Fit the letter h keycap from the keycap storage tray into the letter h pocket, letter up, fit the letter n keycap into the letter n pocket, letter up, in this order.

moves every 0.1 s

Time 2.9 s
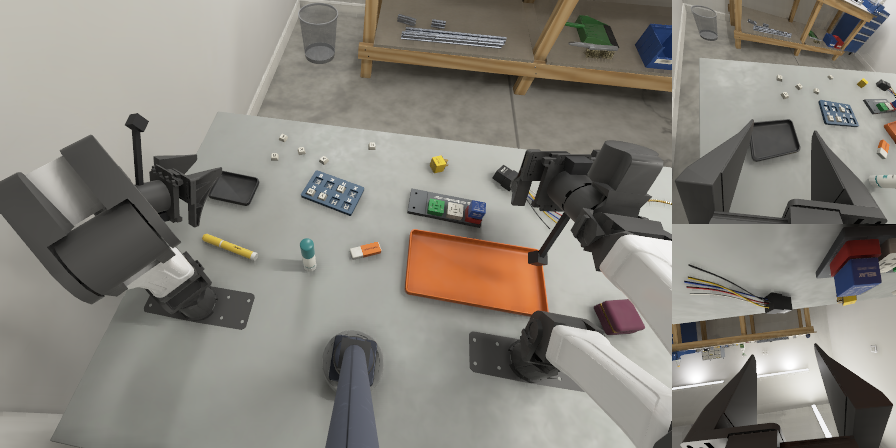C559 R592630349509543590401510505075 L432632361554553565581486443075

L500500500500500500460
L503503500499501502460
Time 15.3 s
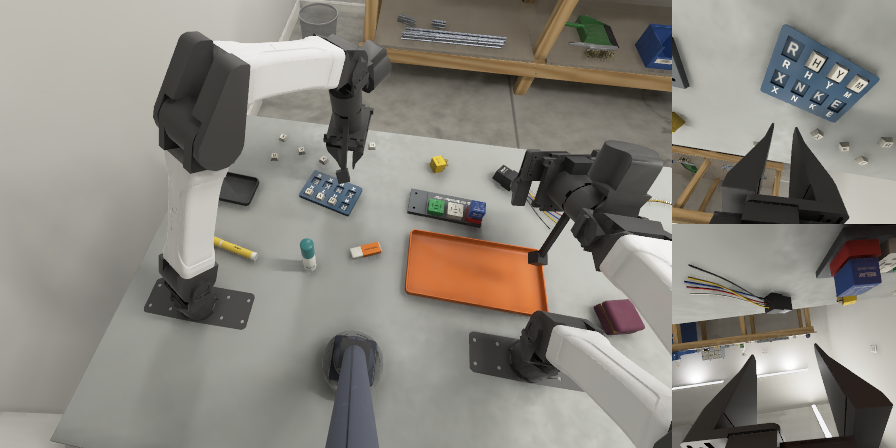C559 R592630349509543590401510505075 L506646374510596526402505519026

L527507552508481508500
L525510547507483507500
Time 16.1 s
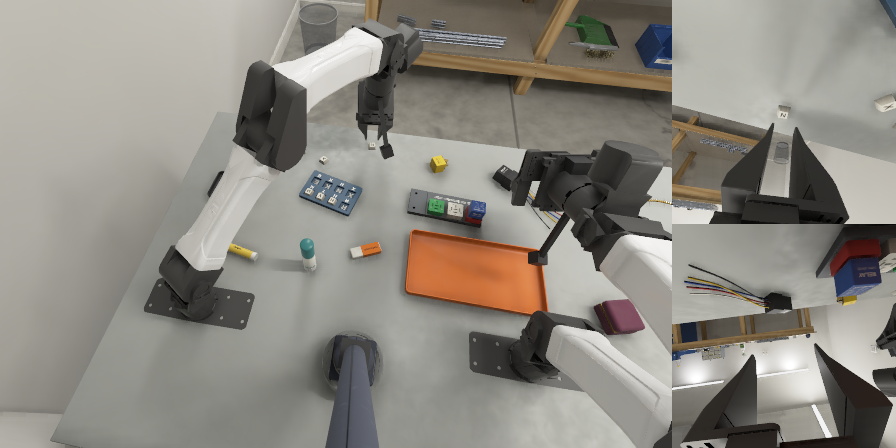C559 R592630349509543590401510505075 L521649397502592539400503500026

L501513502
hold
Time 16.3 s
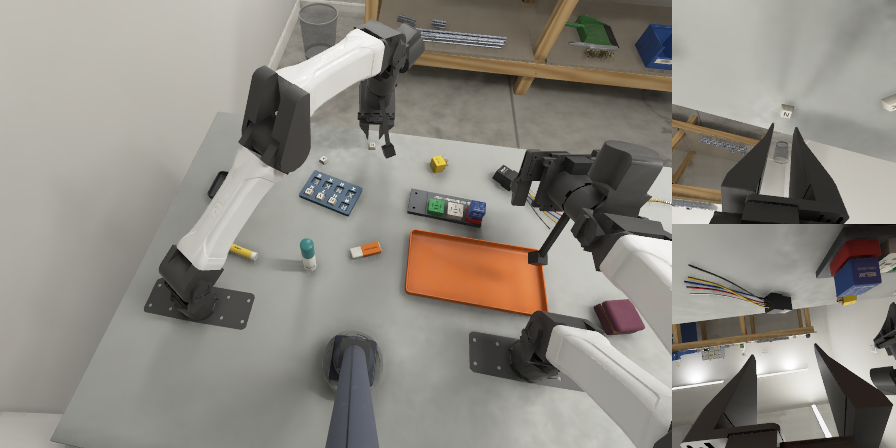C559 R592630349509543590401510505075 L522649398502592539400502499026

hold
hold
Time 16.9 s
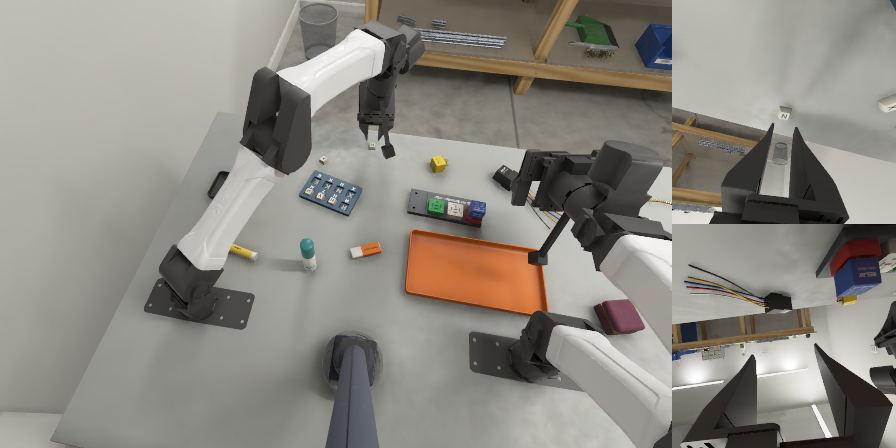C559 R592630349509543590401510505075 L521649398501592538400501499026

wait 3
L505513498499500500500
L510517498498500497500
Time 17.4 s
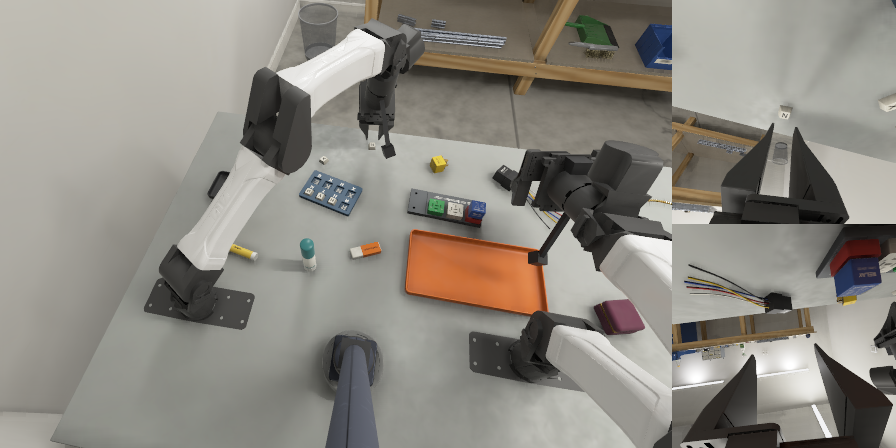C559 R592630349509543590401510505075 L521649398501592538400501499026

L512521498
L511525498497500497500
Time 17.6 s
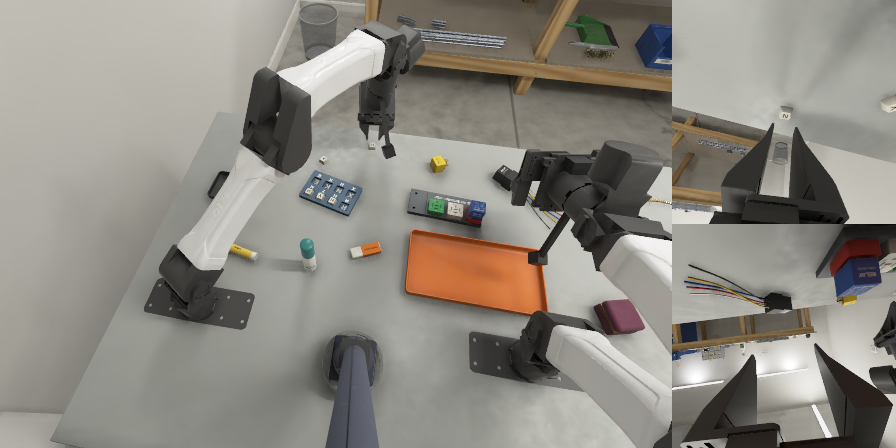C559 R592630349509543590401510505075 L522650398502592538400502499026

L510524498497500498500
L509525497
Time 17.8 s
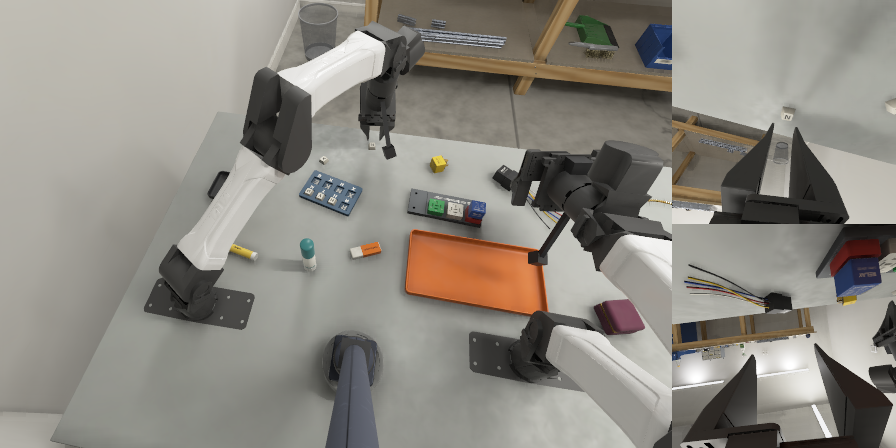C559 R592630349509543590401510505075 L522650399503592539400503500026

L507526496496500500500
L506525495
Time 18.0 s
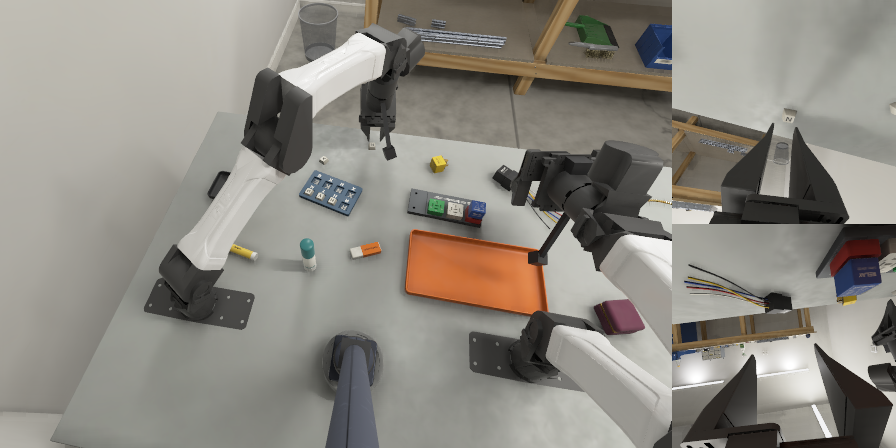C559 R592630349509543590401510505075 L523652399503592538400503500026

L506522495496500500500
hold
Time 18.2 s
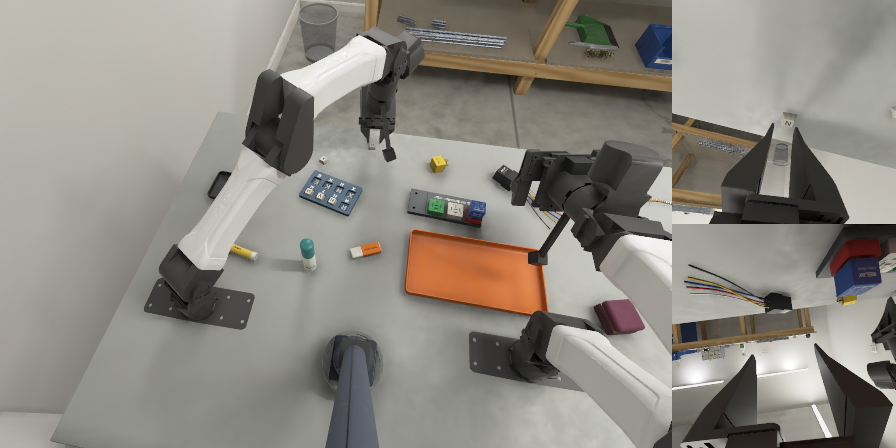C559 R592630349509543590401510505075 L523653399502593538400502500026

hold
hold
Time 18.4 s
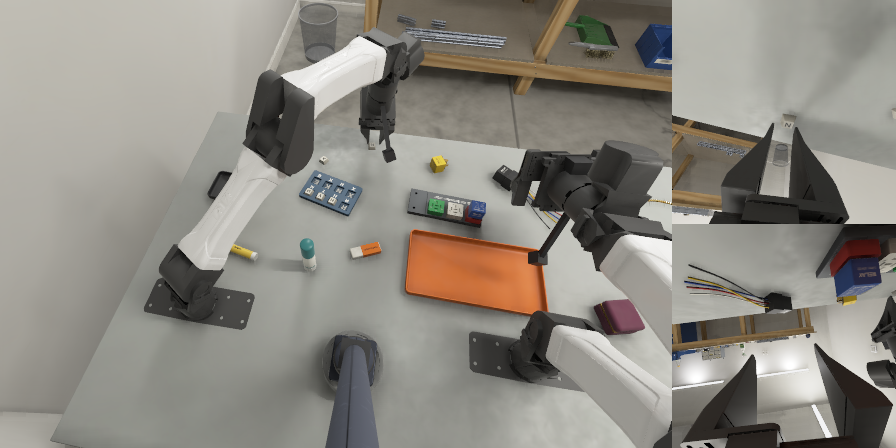C559 R592630349509543590401510505075 L523654398502593537400502500026

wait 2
L501514496498499502500
L496514496499499505500
L495515496
hold
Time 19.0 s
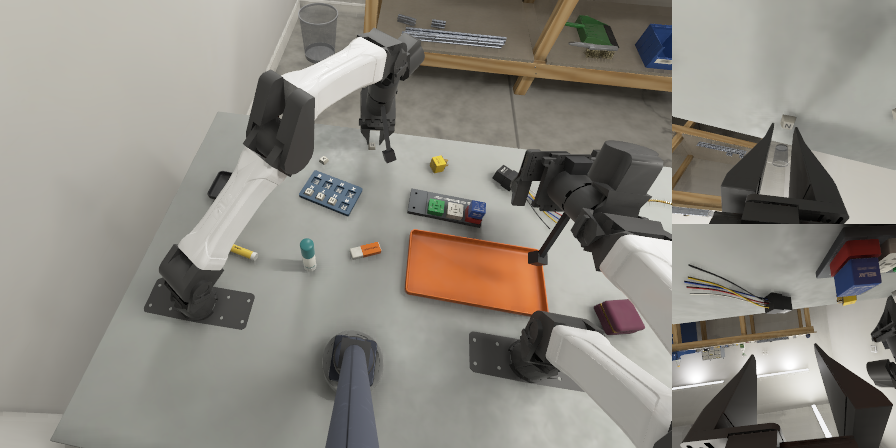C559 R592630349509543590401510505075 L522654398501593537400502500026

L495516496498498505500
L496515496
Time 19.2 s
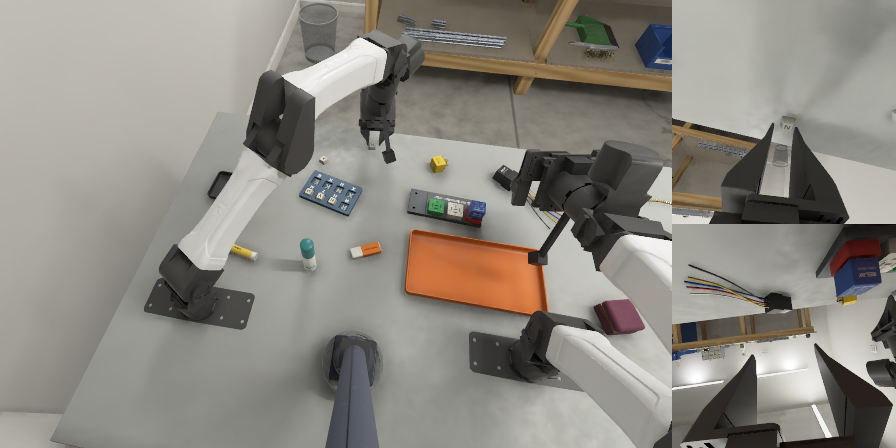C559 R592630349509543590401510505075 L522654398501593537400501500026

hold
hold
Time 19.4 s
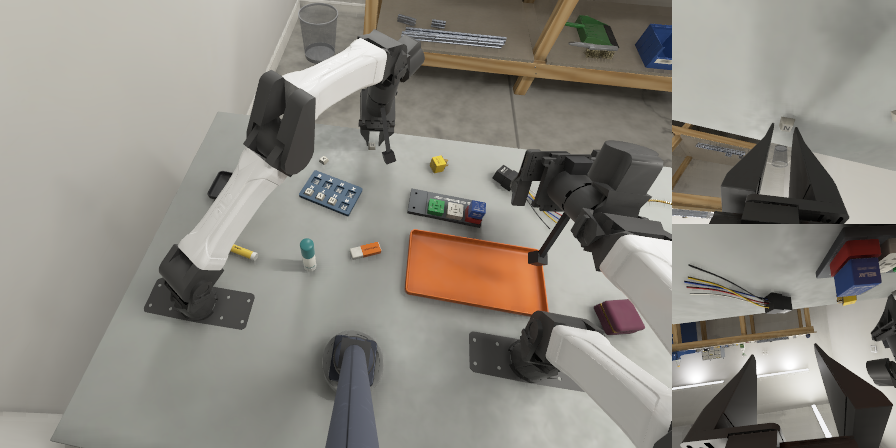C559 R592630349509543590401510505075 L522655398500593537400501499026

hold
hold
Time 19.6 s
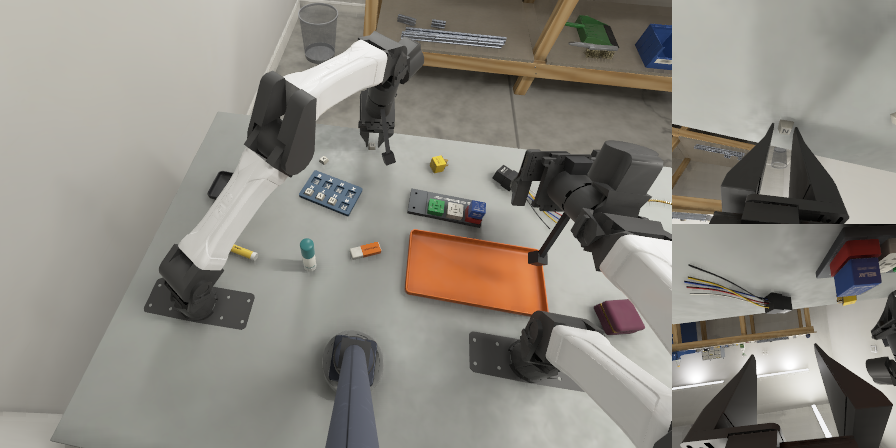C559 R592630349509543590401510505075 L522655398500593536400500499026

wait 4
L500488500503499500500
L501469501505499497500
L501464501506499497500
L501462501506499496500
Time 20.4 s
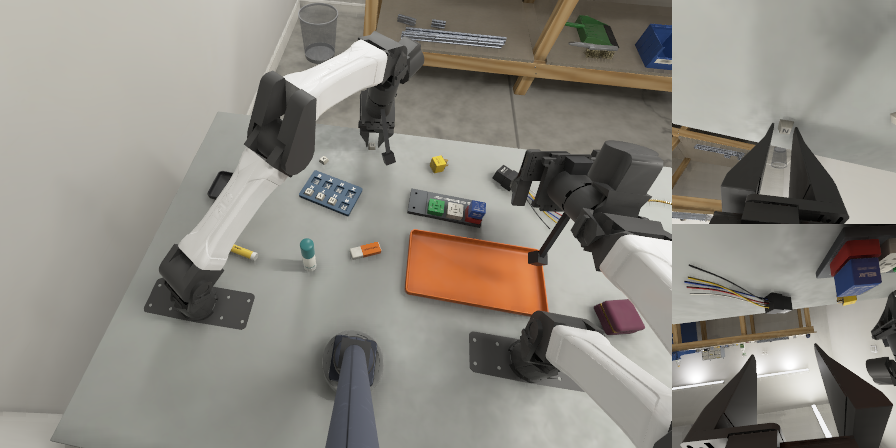C559 R592630349509543590401510505075 L522654398500593537400500499026

hold
L500472500
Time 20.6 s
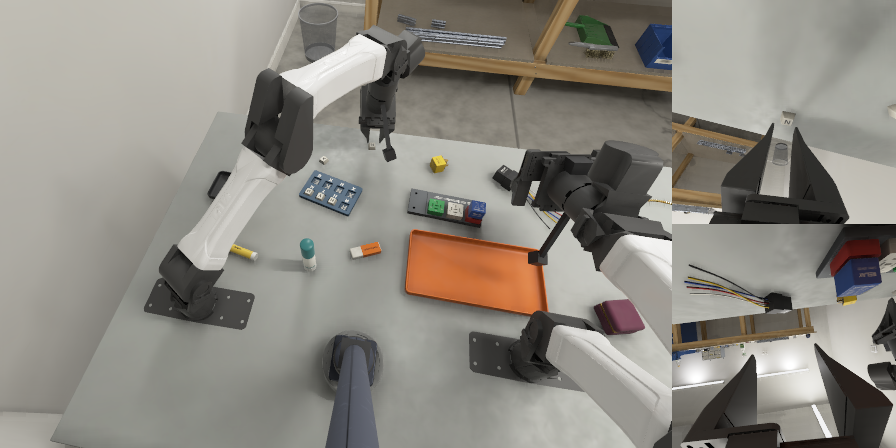C559 R592630349509543590401510505075 L522652398501592538400502499026

hold
hold
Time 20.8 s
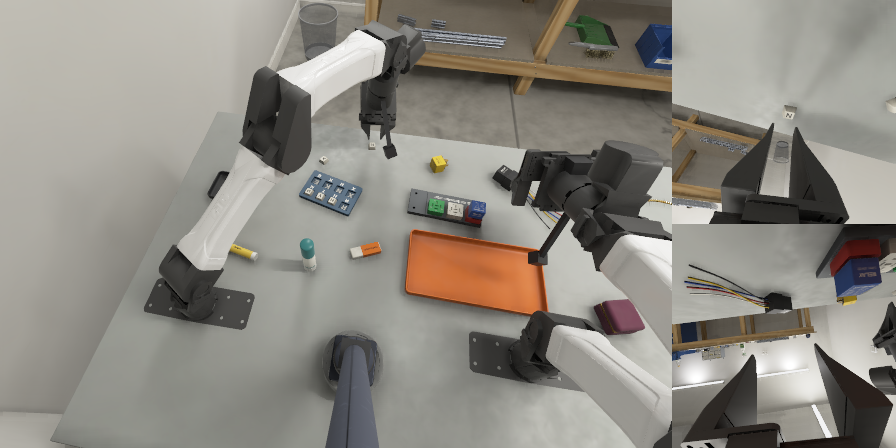C559 R592630349509543590401510505075 L522649399503592540400503499026

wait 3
L494505496499501504500
L491521495497503508500
L493527497
L496530499498503507500
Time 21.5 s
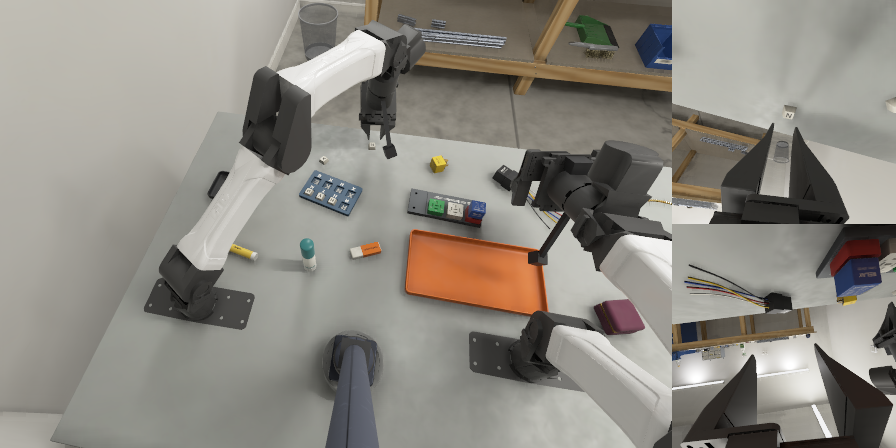C559 R592630349509543590401510505075 L522650399502592540400503500026

L498531499
L499529499
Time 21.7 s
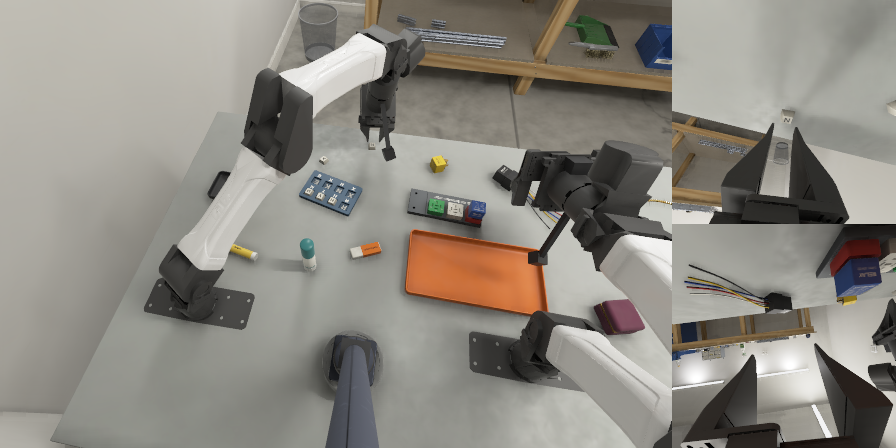C559 R592630349509543590401510505075 L522652398501592538400501500026

hold
L500518500500502504500
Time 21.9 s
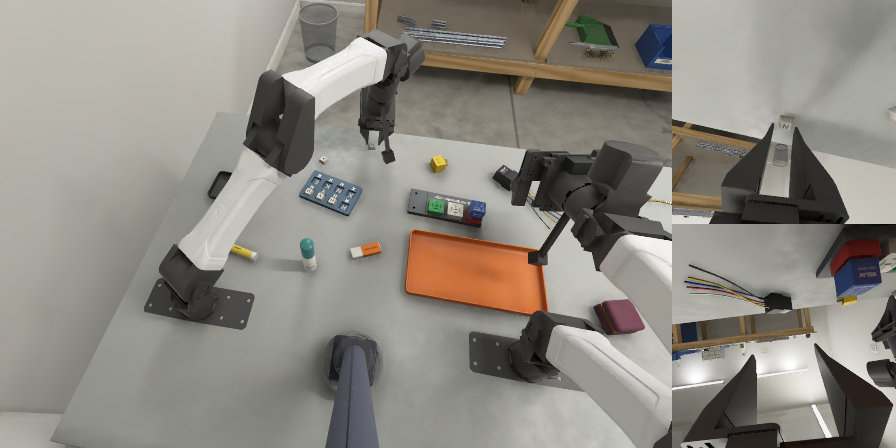C559 R592630349509543590401510505075 L522654398500593538400500500026

hold
hold
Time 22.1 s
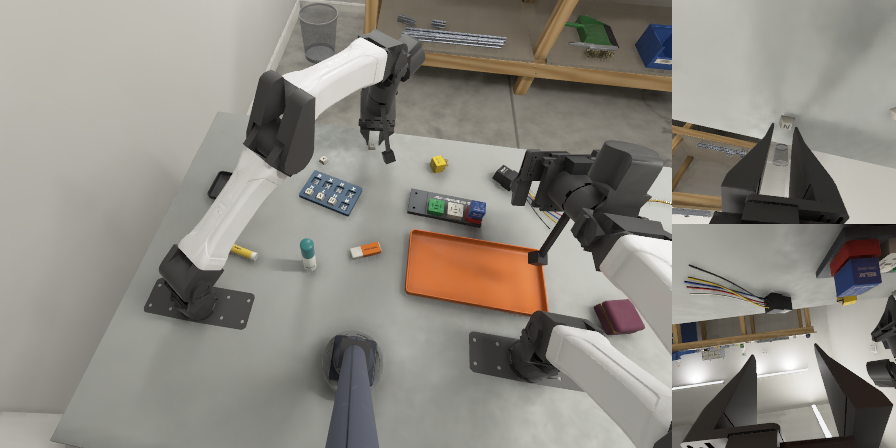C559 R592630349509543590401510505075 L522654398500593538400500501026

hold
L499516500500502504485
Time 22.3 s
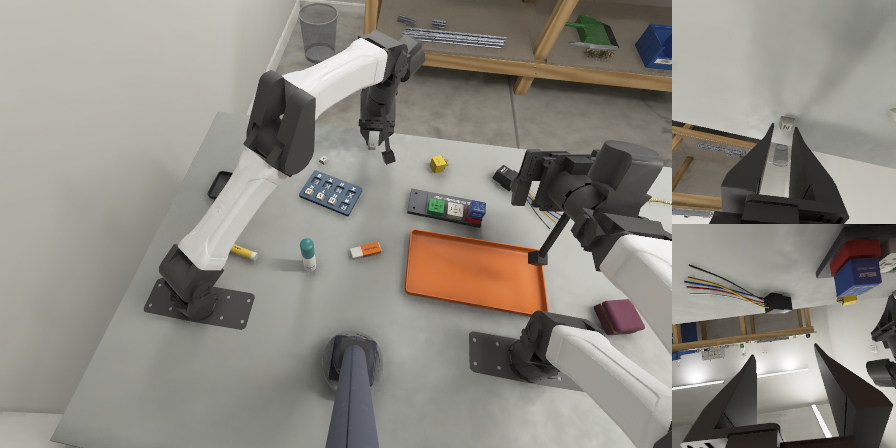C559 R592630349509543590401510505075 L522654398500593538400500501026

hold
hold
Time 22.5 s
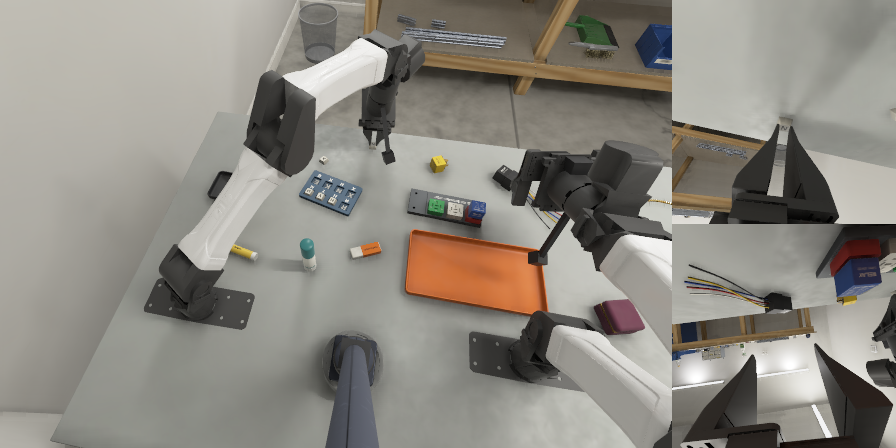C559 R592630349509543590401510505075 L522654398500593538400500501013

hold
hold
L499515500500501503497
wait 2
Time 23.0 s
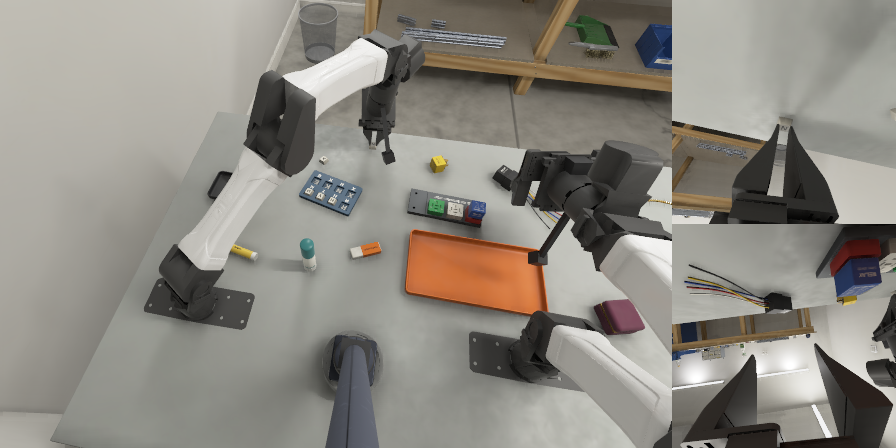C559 R592630349509543590401510505075 L522654398500593538400500501013

L497516498499502504500
L496512496
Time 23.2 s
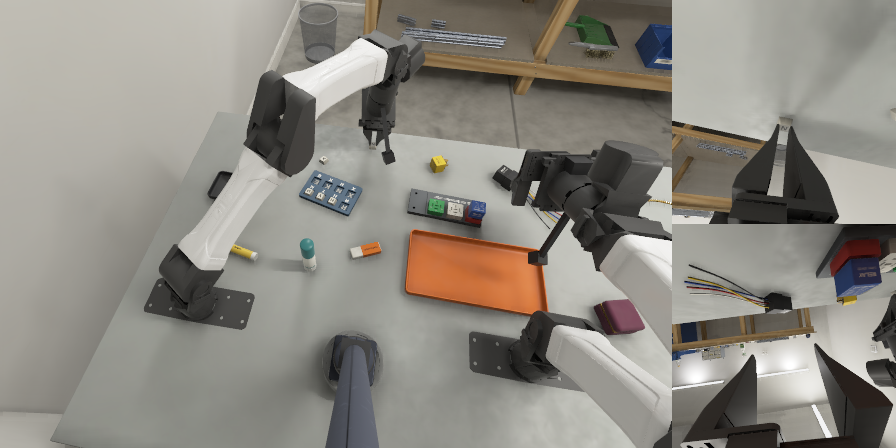C559 R592630349509543590401510505075 L522654398500593538400500501013

L500491494501505498500
L504468490505508492500
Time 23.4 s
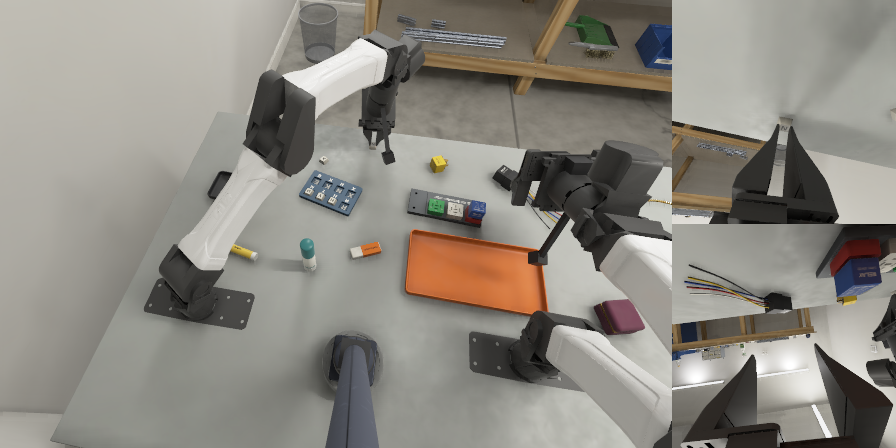C559 R592630349509543590401510505075 L522654398501592538400500501013

L502457482508513487500
L500450473512518482500
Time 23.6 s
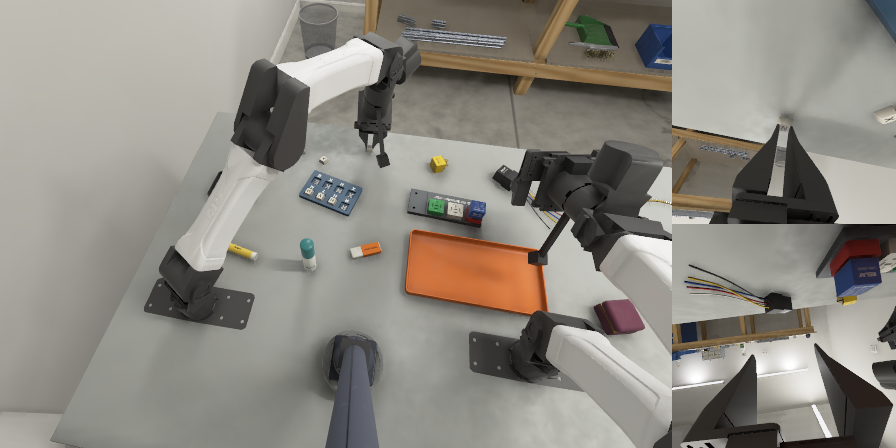C559 R592630349509543590401510505075 L518652394502593537400500505013

L496451467515522478500
L492459463517524477500
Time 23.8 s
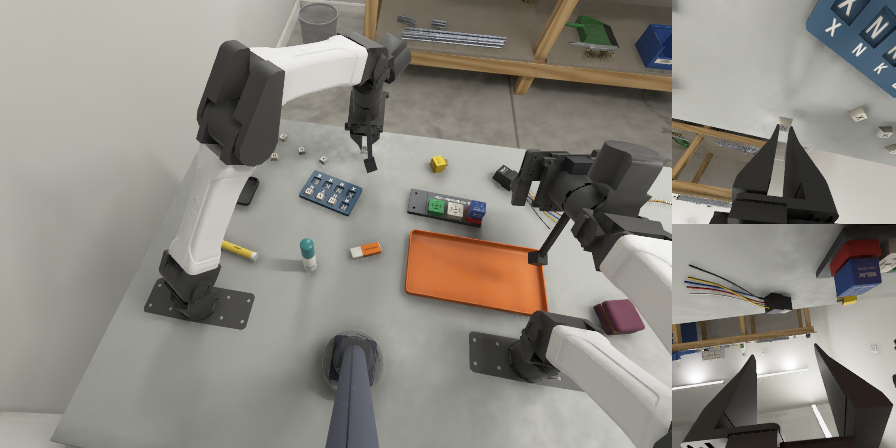C559 R592630349509543590401510505075 L515646387512591540401507513013

L488475460516524480500
L487490459514522483500
